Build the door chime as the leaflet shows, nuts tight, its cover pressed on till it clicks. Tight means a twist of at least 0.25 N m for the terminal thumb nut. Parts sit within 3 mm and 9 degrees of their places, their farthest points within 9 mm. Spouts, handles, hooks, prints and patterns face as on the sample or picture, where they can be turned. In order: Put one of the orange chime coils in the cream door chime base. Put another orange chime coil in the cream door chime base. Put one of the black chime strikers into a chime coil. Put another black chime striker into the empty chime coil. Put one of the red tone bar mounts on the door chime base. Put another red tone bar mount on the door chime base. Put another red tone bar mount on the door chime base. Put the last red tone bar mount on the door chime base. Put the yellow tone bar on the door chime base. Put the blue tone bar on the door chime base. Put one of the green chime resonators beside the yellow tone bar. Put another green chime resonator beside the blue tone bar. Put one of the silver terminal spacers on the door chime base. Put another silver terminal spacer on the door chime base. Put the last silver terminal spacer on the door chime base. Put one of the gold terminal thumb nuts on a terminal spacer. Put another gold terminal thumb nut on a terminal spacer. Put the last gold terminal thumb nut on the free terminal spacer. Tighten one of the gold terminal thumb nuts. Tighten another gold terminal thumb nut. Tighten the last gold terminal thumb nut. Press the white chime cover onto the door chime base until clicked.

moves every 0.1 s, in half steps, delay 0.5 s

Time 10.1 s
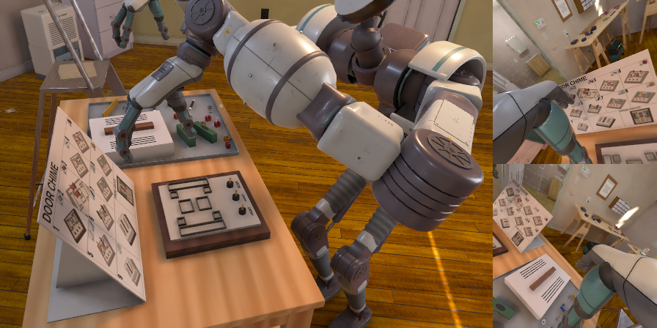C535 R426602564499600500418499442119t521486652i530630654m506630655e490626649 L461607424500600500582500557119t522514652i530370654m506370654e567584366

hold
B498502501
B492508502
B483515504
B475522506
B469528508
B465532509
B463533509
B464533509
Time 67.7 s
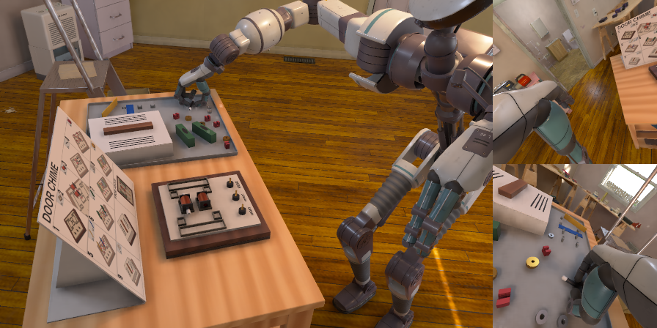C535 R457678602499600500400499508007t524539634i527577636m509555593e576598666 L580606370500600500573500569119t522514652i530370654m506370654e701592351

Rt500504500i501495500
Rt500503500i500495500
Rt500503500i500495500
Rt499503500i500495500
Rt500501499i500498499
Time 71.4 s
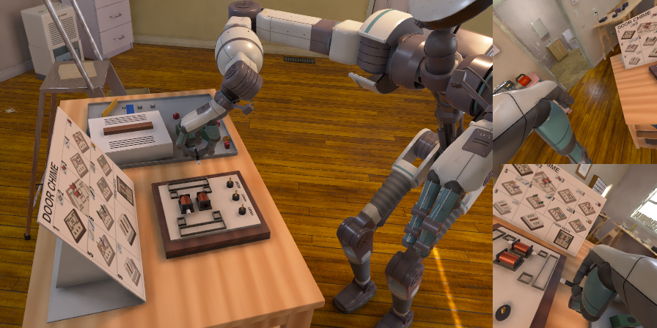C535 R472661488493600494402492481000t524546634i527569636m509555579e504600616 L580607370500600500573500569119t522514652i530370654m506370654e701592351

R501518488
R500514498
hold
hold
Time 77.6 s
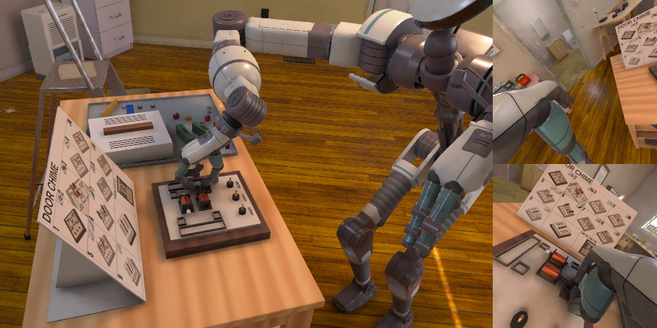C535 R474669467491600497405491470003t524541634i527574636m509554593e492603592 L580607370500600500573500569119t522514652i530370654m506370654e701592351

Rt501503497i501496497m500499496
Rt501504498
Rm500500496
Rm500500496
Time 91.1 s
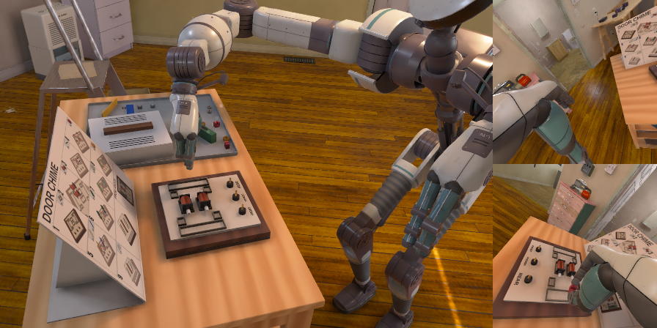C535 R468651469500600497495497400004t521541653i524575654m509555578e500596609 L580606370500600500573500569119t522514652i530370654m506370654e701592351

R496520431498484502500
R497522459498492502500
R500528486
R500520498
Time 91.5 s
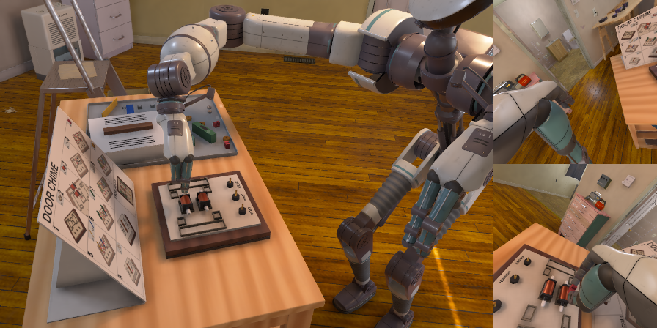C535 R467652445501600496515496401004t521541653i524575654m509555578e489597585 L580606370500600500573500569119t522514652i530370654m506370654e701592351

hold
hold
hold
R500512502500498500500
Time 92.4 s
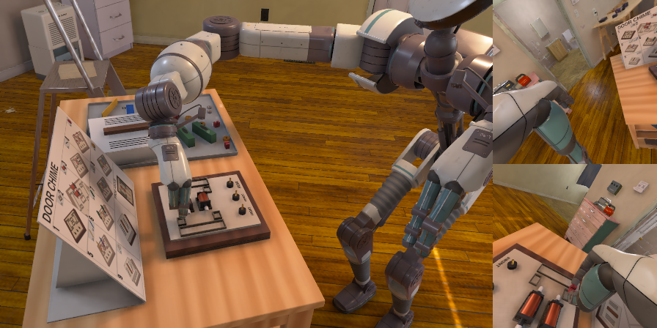C535 R467659433501600496525496403004t522541653i524575654m509555578e486601568 L580607370500600500573500569119t522514652i530370654m506370654e701592351

R500508500e500494500
R500506500e500492500
R500504500502500500500e500498500
Re500502500
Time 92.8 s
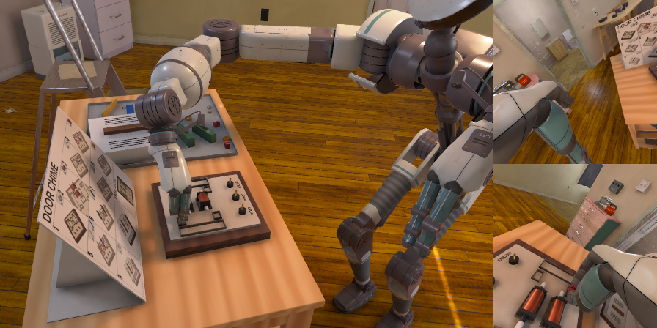C535 R467663433501600496525496403004t522541653i524575654m509555578e486603568 L580607370500600500573500569119t522514652i530370654m506370654e701592351

hold
Rt501508498i501492498
R500504498t500503499i500497499
Rt500499500i500501500
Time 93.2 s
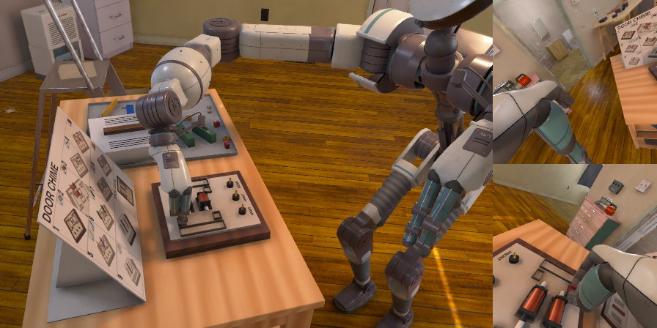C535 R467664433501600496525496403004t522541653i524575654m509555578e486603568 L580606370500600500573500569119t522514652i530370654m506370654e701592351

R500504498
Ri500501500
Rt501499500i500501500
Rt501498500i500502500
Rt500498500
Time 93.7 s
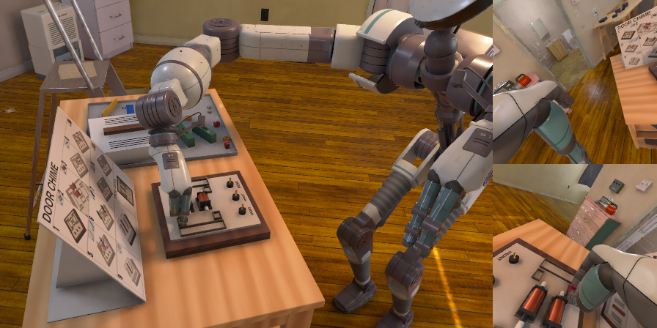C535 R467664433501600496525496403005t522540653i524575654m509555578e486603568 L580606370500600500573500569119t522514652i530370654m506370654e701592351

Ri499503500
Ri500501500
hold
hold
hold
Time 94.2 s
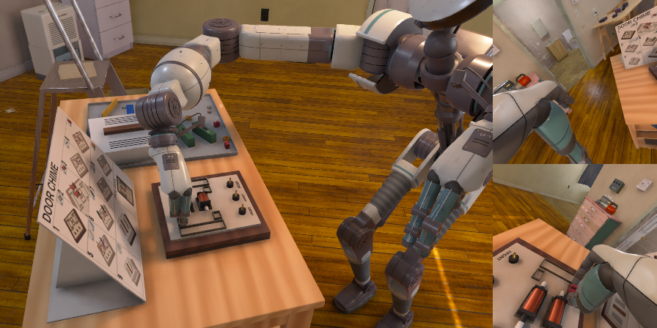C535 R467664433501600497525496403008t522537653i524577654m509555578e486603568 L580607370500600500573500569119t522514652i530370654m506370654e701592351

Rt500498500i499502500
hold
Rm500499503
Ri500501500
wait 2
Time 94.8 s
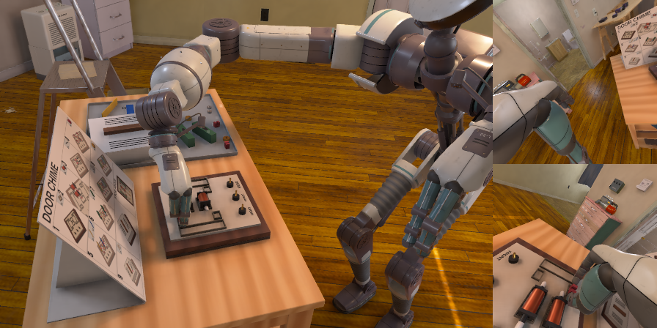C535 R467664433501600497525496403010t522537653i524579654m509555578e486603568 L580607370500600500573500569119t522514652i530370654m506370654e701592351

R500490500t500499500
R500480500
R500478500504500502500m500500502
R500484502506500503500t500499500i500501500m500498504
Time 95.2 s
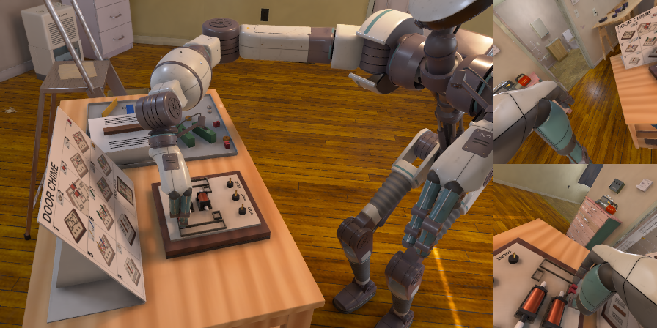C535 R467664433501600497525496403012t522536653i523581654m509555581e486603568 L580607370500600500573500569119t522514652i530370654m506370654e701592351

R500492502506500503500m500497505
R500498500m500500507
Rt500499501m500501506
hold
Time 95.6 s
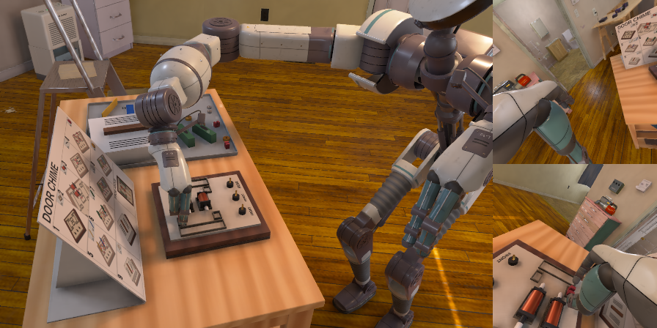C535 R467662433501600497525497403012t522535653i523581654m509554581e486602568 L580607370500600500573500569119t522514652i530370654m506370654e701592351

Rt500500501m500501504
Rt500504500i500497500
Rt500506500m500501502
Rt500506500i500497501
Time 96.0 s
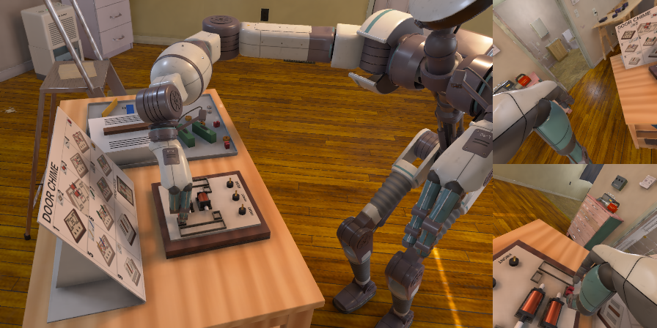C535 R467660433499600500525500403013t521534653i523582654m509553588e485600567 L580607370500600500573500569119t522514652i530370654m506370654e701592351

Rt500505500i500496501
Rt500505500i500495500
Rt500505500i501493500
Rt500505500i501493500
Rt500504499i501494499m500500499
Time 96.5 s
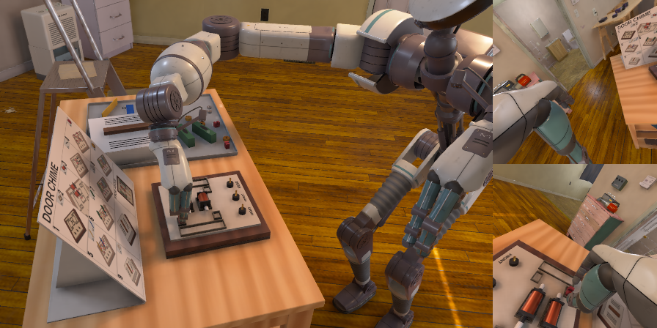C535 R467660433499600500525500403009t521538653i523580655m509554593e485600567 L580607370500600500573500569119t522514652i530370654m506370654e701592351

Rt501515495i502484494m500500497
Rt500502499i501497499m499500500
Rt499498501i499503501m500500501
R500502500i499504502
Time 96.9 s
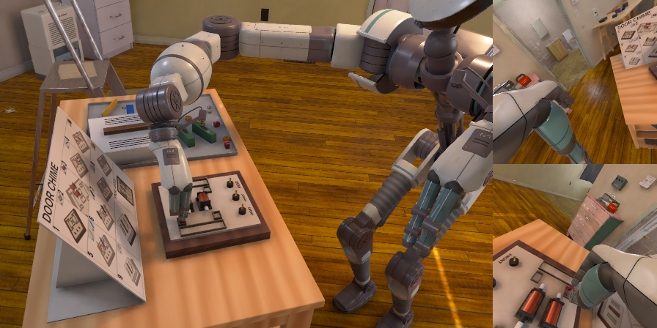C535 R467660433499600500525500403000t522543654i524574655m509554593e485600567 L580607370500600500573500569119t522514652i530370654m506370654e701592351

R500504500t500498501
R500508500
R500514500
R500522502
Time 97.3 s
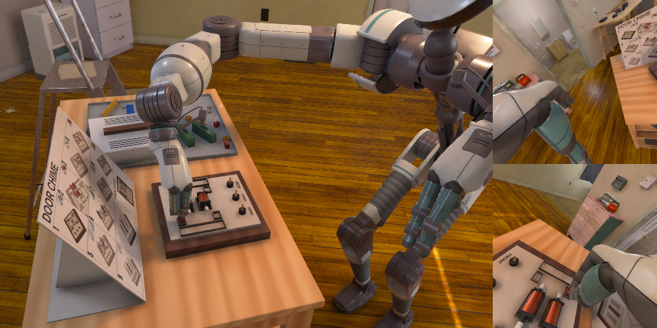C535 R467660433499600500525500403000t522550652i525566653m508554591e485600567 L580607370500600500573500569119t522514652i530370654m506370654e701592351

R500530502i500501500
R498532502e500508500
R498536502e500506498
R498538504
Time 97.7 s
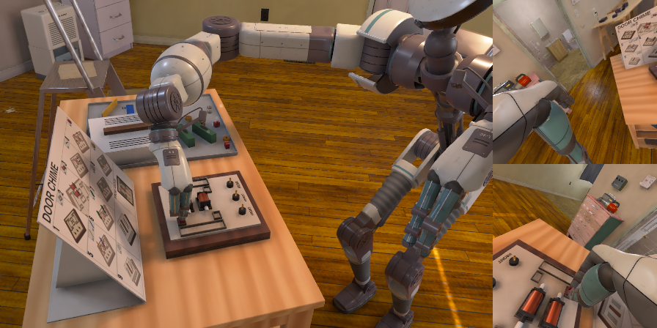C535 R467661433499600500525500403000t521546653i524569655m509554593e485601567 L580606370500600500573500569119t522514652i530370654m506370654e701592351

R498538504502498498500i500502500
Ri500502501
R498526502
R500512502t501501500
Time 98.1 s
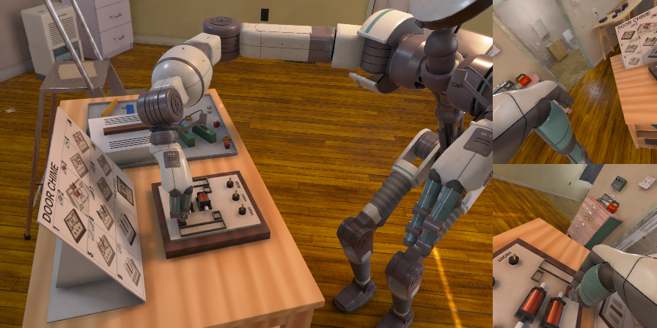C535 R467662433499600499525499403000t521546653i525569655m509554593e485602567 L580606371500600500573500569119t522514652i530370654m506370654e701592351

R500498500t501506498i501496498m500500498
R500484500t501509497i501492497m500499496
R500472500t501506498i501494498
R500466500t500504499i500496499m500500496e500482500
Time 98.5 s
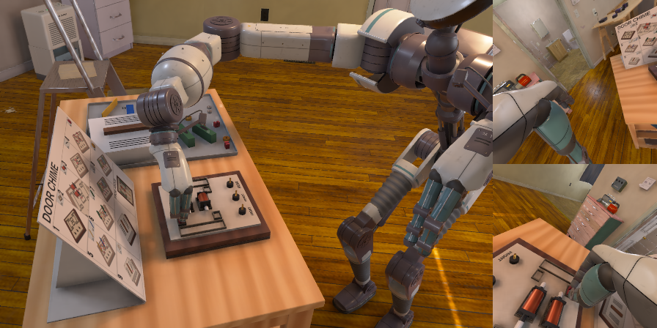C535 R467662433499600499526499403000t521546653i525570655m509554593e485602567 L580606371500600500573500569119t522514652i530370654m506370654e701592351

R500478500t501507498i501493498m500500496
R500492500t499496501i499503501m500501504
Rt500496501
hold
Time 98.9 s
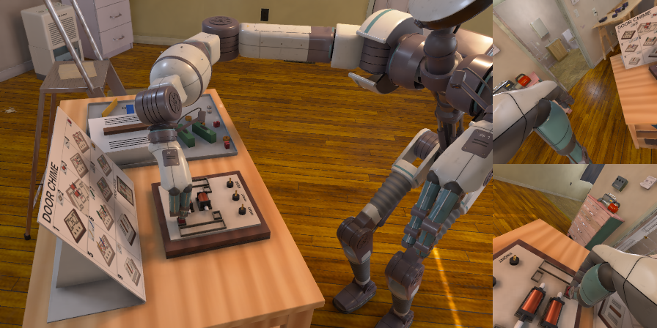C535 R467660433500600500526500403000t522550652i525567654m509554590e485601566 L580607370500600500573500569119t522514652i530370654m506370654e701592351

R500500502t500496501i499504501
R502494518t500494500i499506500
R503490539500498500500t500491500i499509500
R504488563500496500500t500491500i499508500
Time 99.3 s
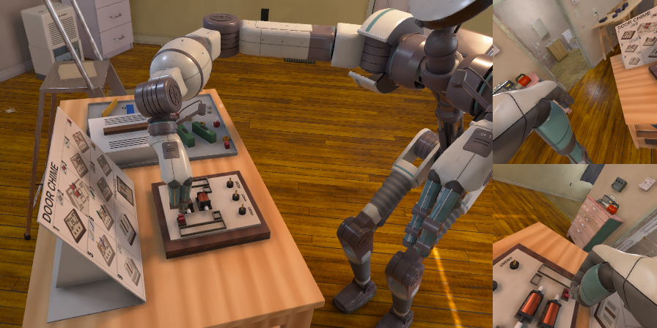C535 R467656433499600500526500403000t521549652i525568654m509554589e485599567 L580606370500600500573500569119t522514652i530370654m506370654e701592351

R508492580500494500500t500494500
R508494596500494500500e521498587
R509496604500492498500e527496592
R509496608500492498500e531500590
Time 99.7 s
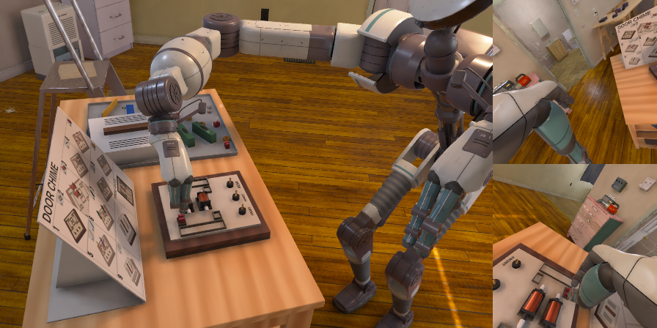C535 R467656436499600500526500403000t521543653i524573655m509555592e486599568 L580607370500600500573500569119t522514652i530370654m506370654e701592351

R509496606500492498500e535502589
R509500608502492498500e539502589
R509500608502492498500
R509500608502492498500
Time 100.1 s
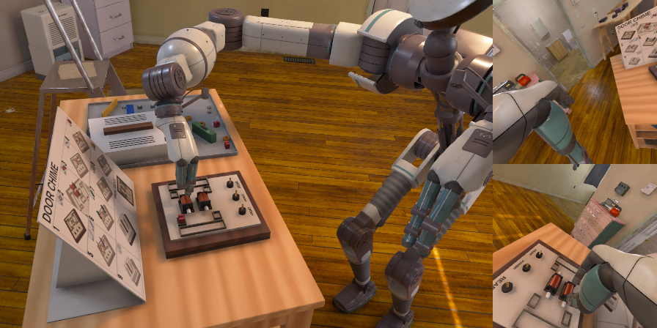C535 R468654450499600499530500404010t521536653i523580655m509555593e489599583 L580607370500600500573500569119t522514652i530370654m506370654e701592351

R511502608502492498500
R509502608502492498500
R509502608500492498500
R509504608500492500500
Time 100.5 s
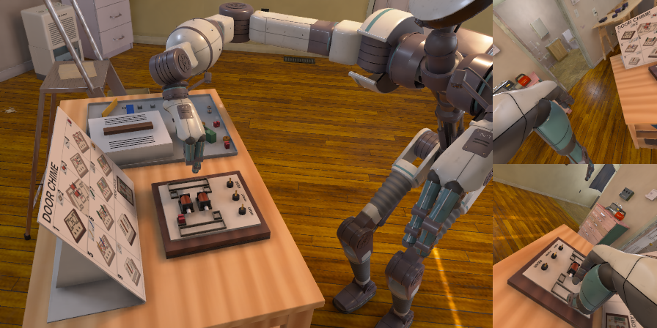C535 R471654476499600499536500407010t521536653i523580655m509555593e496599602 L580607370500600500573500569119t522514652i530370654m506370654e701592351

R509504608502492500500
R509506608502492498500
R509506608502492498500
R509508608502492498500
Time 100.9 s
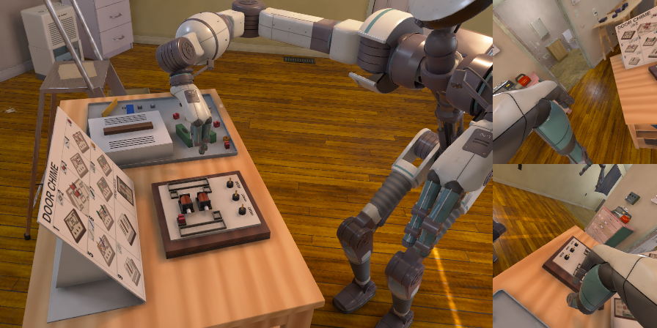C535 R473654498499600499541500409010t521536653i523580655m509555593e507600620 L580606370500600500573500569119t522514652i530370654m506370654e701592351

R509508608502494498500e562498554
R509510608502494498500e560502550
R509512606500492498500e559502546
R508516600500492500500e554500537
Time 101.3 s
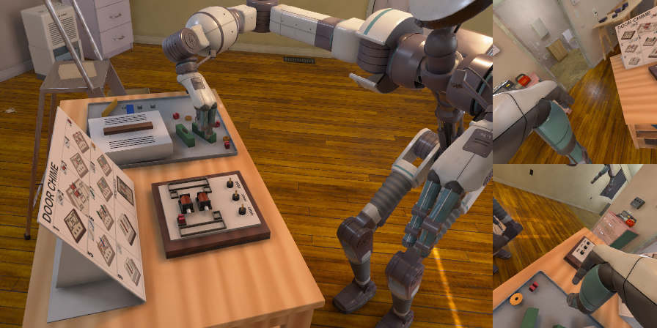C535 R475655521499600499546500411010t521536653i523580655m509555593e519599635 L580607370500600500573500569119t522514652i530370654m506370654e701592351

R507522590502494500500e547500530
R504530565502496498500
R501532538
R500524516
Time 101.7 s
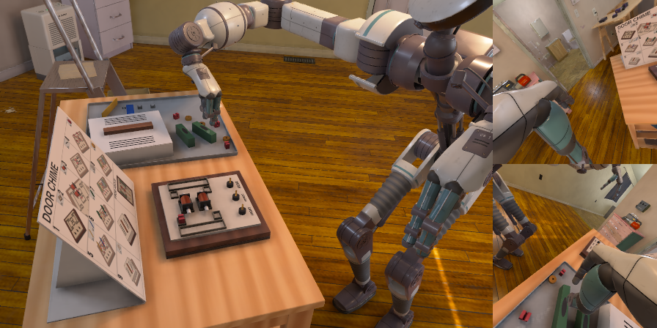C535 R477657544499600500550500413010t521536653i523580655m509555593e533599646 L580607370500600500573500569119t522514652i530370654m506370654e701593351

R500510504502498500500
R500500500
hold
R502500500
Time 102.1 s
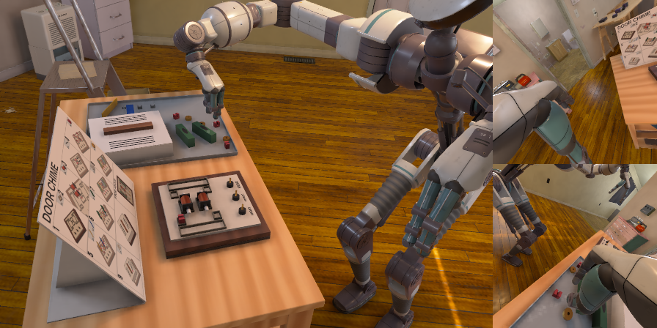C535 R478662561499600499553500415010t521536653i523580655m509555593e543599653 L580606371500600500573500569119t522514652i530370654m506370654e701592351

R509508505
R519516510500502500500
R519522510
R513524510
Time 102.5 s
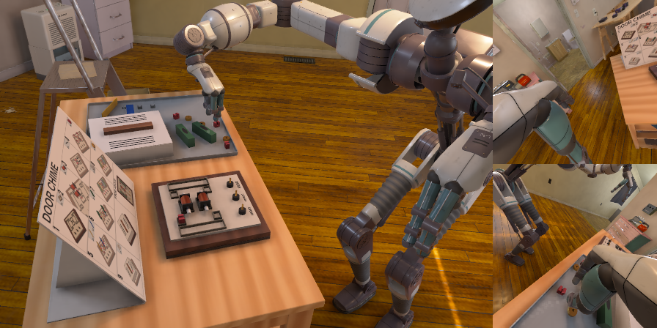C535 R478664562499600500554500416010t521536653i523580655m509555593e544598653 L580607370500600500573500569119t522514652i530370654m506370654e701592351

R505524505
R502520500
R500516498
R500512500
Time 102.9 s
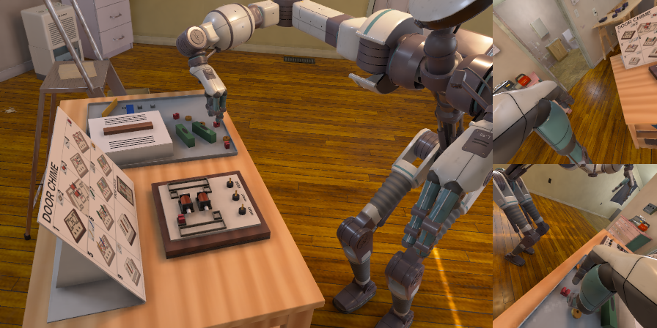C535 R480666563499600500553501416010t521536653i523580655m509555593e546598654 L580607370500600500573500569119t522514652i530370654m506370654e701592351

R500508500
hold
R500500500
hold
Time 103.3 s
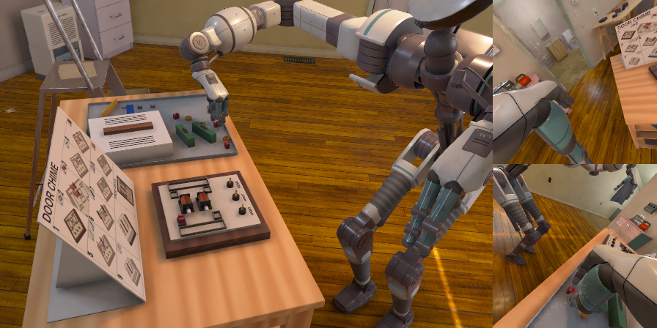C535 R482671564499600500553501415010t521536653i523580655m509555593e547598655 L580607370500600500573500569119t522514652i530370654m506370654e701592351

Rt500501501i500497500
Rt500504501i501494500
Rt500505500i501493500
Rt500506500i501493500
Rt500506500i501494500
Rt500505500i501493500
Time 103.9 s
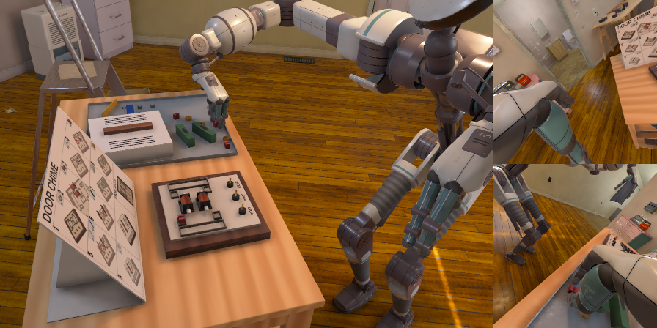C535 R482672564499600500553501415010t521536653i523580655m509555593e547598655 L580607370500600500573500569119t522514652i530370654m506370654e701592351

Rt501504498i501495498
Rt501508497i502491496m500500496
Rt501512496i502488495
Rt501512496m500500496
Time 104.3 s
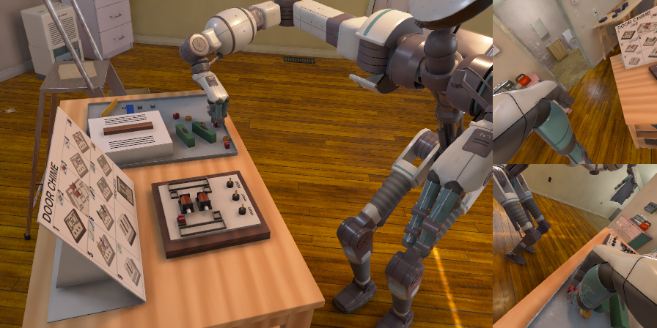C535 R482672564499600500553501415002t521541654i524573656m509555593e547598655 L580607370500600500573500569119t522514652i530370654m506370654e701592351

Rt501512496i501488496m500500496
Rt502512497m500500496
Rm500500496
R500498500m500500496
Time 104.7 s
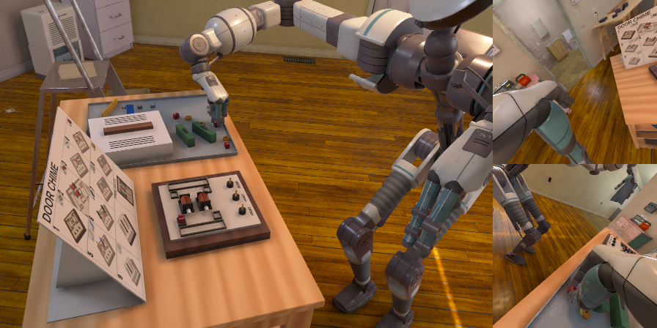C535 R482672564499600500553501415000t521542653i525570655m509555591e547598655 L580607370500600500573500569119t522514652i530370654m506370654e701592351

R500484500
R501470494500502500500m500500496
R501458478500510500500
R503454460500518500500e500504500
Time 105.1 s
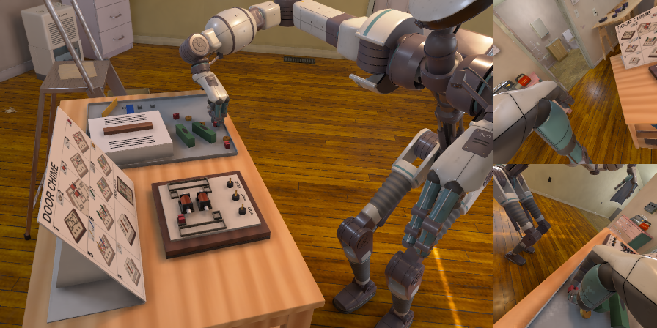C535 R482672564499600500553501415000t521543653i524571655m509555585e547598655 L580607370500600500573500569119t522514652i530370654m506370654e701592351

R504456438498528500500m500501498e493508495
R504462422498534500500
R503468414498538500500
R505476412498540500500
